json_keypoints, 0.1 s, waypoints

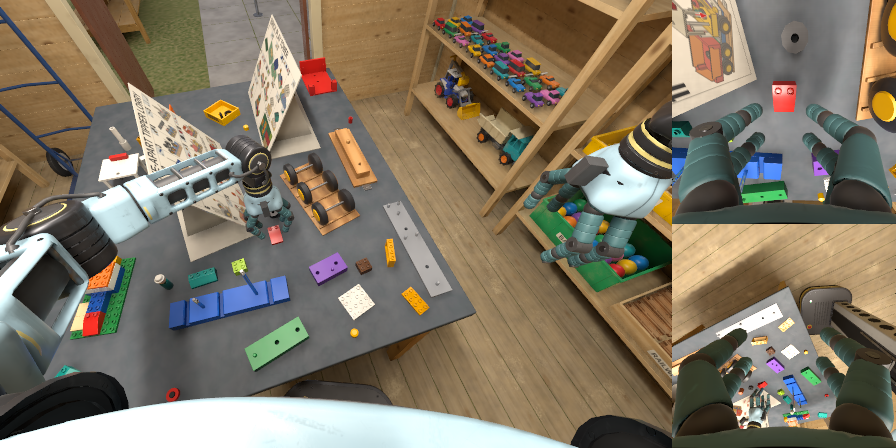R 362 -289 1132, 0 8 -100, -100 5 0, 76, tips 18 -46 131, 19 46 131, -19 46 131, -19 -46 131. L 507 197 867, -8 -3 -100, 40 -92 0, 44, tips 19 30 131, 19 -30 131, -19 -30 131, -19 30 131. Base. Head 4 56. Camera 124 4 1467, 56 4 -83, 7 -100 0
{"right": {"points": [362.1, -298.4, 1251.8, 410.0, -291.7, 1132.1, 314.6, -286.8, 1132.3], "thumb": [18.3, -46.1, 130.8], "index": [18.6, 45.6, 131.0], "middle": [-18.6, 45.6, 130.9], "ring": [-18.6, -45.7, 130.9]}, "left": {"points": [516.4, 201.3, 986.7, 519.9, 167.6, 867.2, 494.2, 226.6, 867.1], "thumb": [18.5, 30.4, 130.9], "index": [18.6, -30.2, 131.1], "middle": [-18.6, -30.1, 131.3], "ring": [-18.6, 29.9, 131.1]}, "base": [0.0, 0.0, 0.000], "head": [0.072, 0.978]}

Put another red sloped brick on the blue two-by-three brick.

{"right": {"points": [362.3, -297.9, 1251.9, 410.0, -291.1, 1132.1, 315.0, -286.3, 1132.4], "thumb": [18.3, -46.3, 130.8], "index": [18.6, 45.7, 130.9], "middle": [-18.6, 45.9, 130.8], "ring": [-18.6, -45.7, 130.8]}, "left": {"points": [517.2, 201.5, 983.9, 520.6, 167.9, 864.2, 494.7, 227.2, 864.4], "thumb": [18.5, 30.7, 131.1], "index": [18.6, -30.8, 131.0], "middle": [-18.6, -29.4, 131.3], "ring": [-18.6, 30.4, 130.5]}, "base": [0.4, -0.2, 0.000]}
